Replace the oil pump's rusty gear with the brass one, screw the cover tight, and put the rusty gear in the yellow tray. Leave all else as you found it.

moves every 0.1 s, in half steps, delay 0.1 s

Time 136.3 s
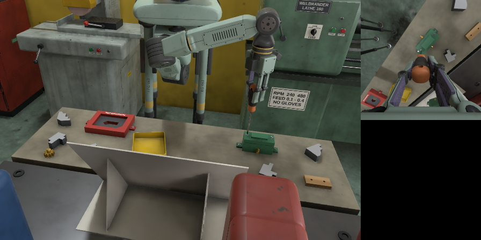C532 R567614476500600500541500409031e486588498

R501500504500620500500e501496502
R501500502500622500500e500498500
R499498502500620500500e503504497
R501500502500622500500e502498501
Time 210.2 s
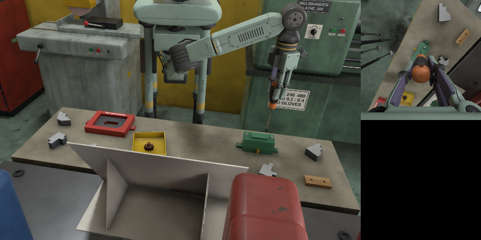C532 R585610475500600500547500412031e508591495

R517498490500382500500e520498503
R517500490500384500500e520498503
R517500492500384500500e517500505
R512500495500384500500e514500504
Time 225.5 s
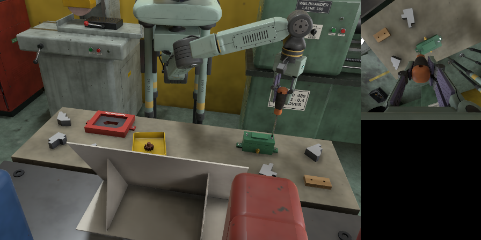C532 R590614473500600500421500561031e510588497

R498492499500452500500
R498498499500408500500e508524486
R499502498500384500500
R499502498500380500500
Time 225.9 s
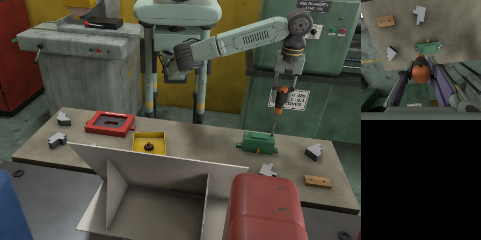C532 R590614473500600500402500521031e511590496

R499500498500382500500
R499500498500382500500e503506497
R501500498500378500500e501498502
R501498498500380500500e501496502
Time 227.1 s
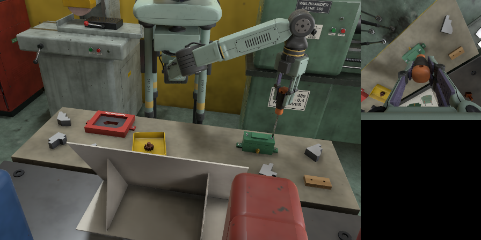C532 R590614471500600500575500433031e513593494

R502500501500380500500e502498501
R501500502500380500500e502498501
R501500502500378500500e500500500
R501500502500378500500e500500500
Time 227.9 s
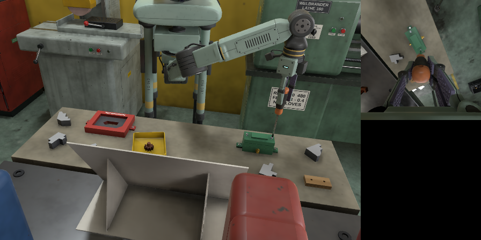C532 R591614472500600500557500582031e513594494

R502508501500544500500
R501508498500594500500
R501508496500618500500
R501508496500622500500
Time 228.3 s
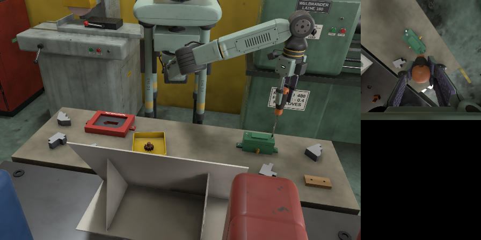C532 R591614472500600499584500554031e513593495

R499508496500620500500
R499508496501622498500
R499508496501624498500e491490504
R499508498500622500500e493494502
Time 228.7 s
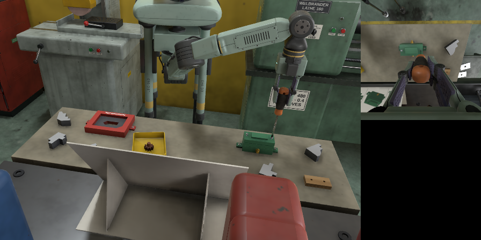C532 R590614472500600500596500471031e512589497

R499508498500622500500e494498500
R499508498500622500500e492502498
R499508498500624500500e495504497
R498506499500624500500e495504497
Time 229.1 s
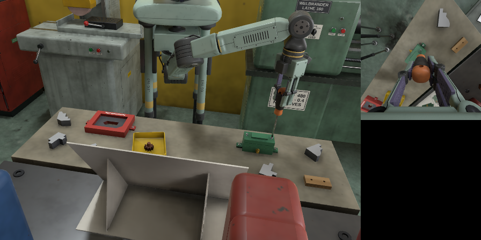C532 R590614472500600500539500408031e511588498

R498508499498622499500
R498508501500622500500e495504495
R500508500499622502500e499506496
R500506500499622502500e499508496
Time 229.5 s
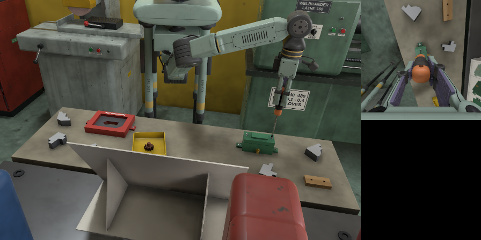C532 R589615472500600500454500411031e510588497

R500506500500624500500
R499508502500622500500e497502497
R502508501500622500500e498502499
R502508501499622502500e501508496
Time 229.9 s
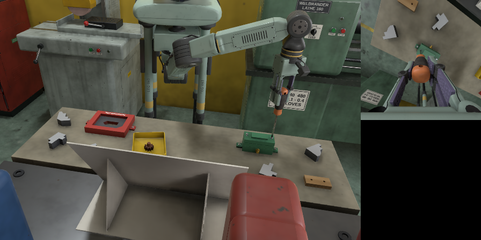C532 R590615473500600500402500478031e510588497

R502508501502624501500e501502498
R502506501500614500500e498498499
R502506501500576500500
R501506498502532501500
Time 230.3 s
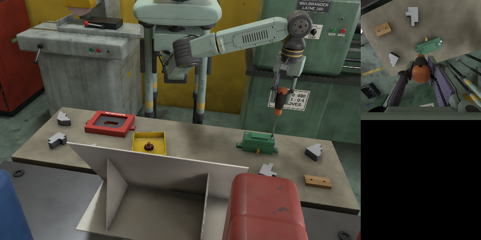C532 R590615473500600500417501556031e510587497

hold
hold
R500498500
R500492500500492500500
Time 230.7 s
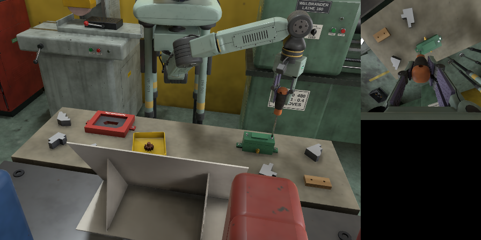C532 R590615473500600500421500561031e510587498

R500492500500452500500
R498498499500408500500
R499502498500386500500
R499502498500382500500
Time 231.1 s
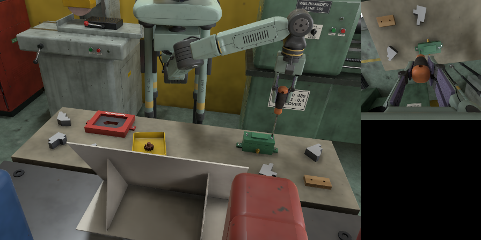C532 R590614473500600500402500521031e511589497

R498500499500380500500
R499500498500380500500
R501500498500380500500e505512495
R501500496500378500500e504504499
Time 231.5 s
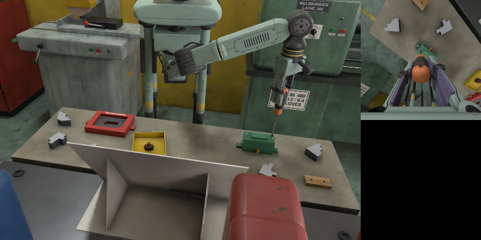C532 R590614472500600500421500438031e512593494

R501500498500380500500e502498501
R501500498500380500500e499498502
R502500499500380500500
R502498499500378500500e501500502
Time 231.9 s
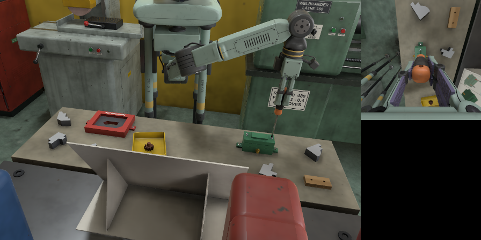C532 R590614472500600500496500400031e513593494

R504500499500378500500e499496504
R502500501500378500500
R502500501500378500500e500502500
R502500501500380500500e499498502
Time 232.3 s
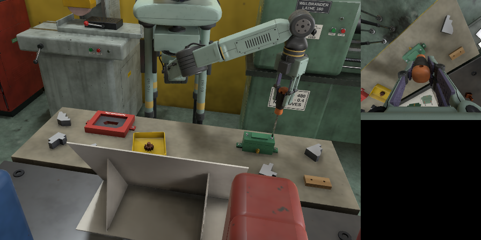C532 R590614472500600500574500433031e513594494

R502498501500378500500e499498502
R504500501500380500500e500500500
R501500502500380500500e500500500
R501500504500380500500e500502500
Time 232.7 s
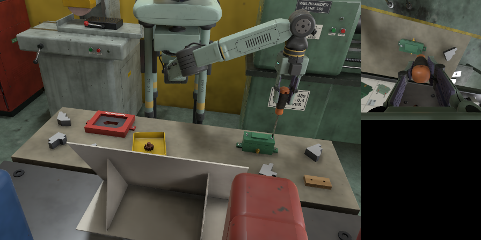C532 R591614472500600500599500514031e513594494

R499500502500378500500e500502500
R499500502500386500500e501500498
R499506502500426500500
R500510500500480500500
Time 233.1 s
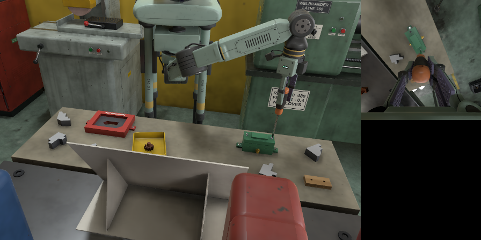C532 R591614472500600500557500582031e513594494

R501510498500544500500
R501506496500592500500
R501506496500618500500
R501506496500622500500
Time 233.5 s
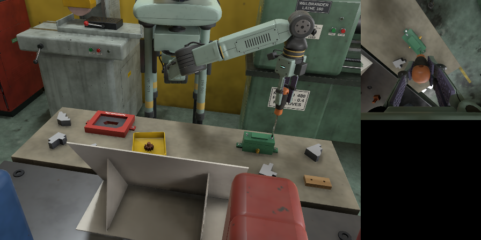C532 R591615472500600500583500555031e513593494

R501506496500624500500e490476514
R499506498500622500500
R499506498500624500500e490490506
R499506498498622499500
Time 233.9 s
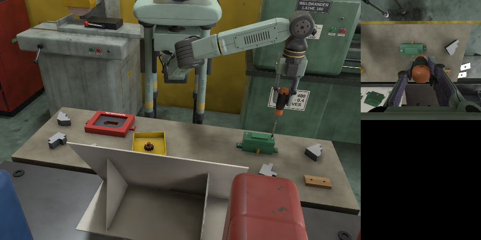C532 R590615472500600500596500471031e512588497

R499506498500622500500e494502498
R499506498500626500500e495506497
R498506499500622500500
R498506499500624500500e494504498
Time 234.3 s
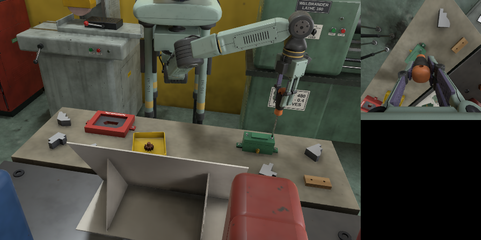C532 R590615472500600500540500408031e511588497

R498506499498626499500
R498506499500624500500e497508495
R500506500500622500500
R499506502499622502500e497506495
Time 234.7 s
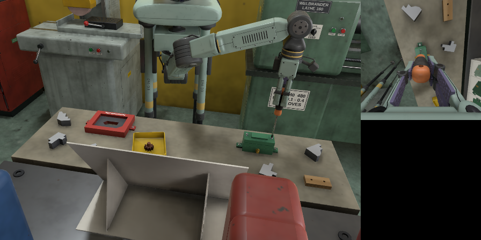C532 R590615472500600500464500407031e510588497

R499506502499624502500
R499506502500622500500e499506496
R500506500500622500500
R502506501500622500500e502508494
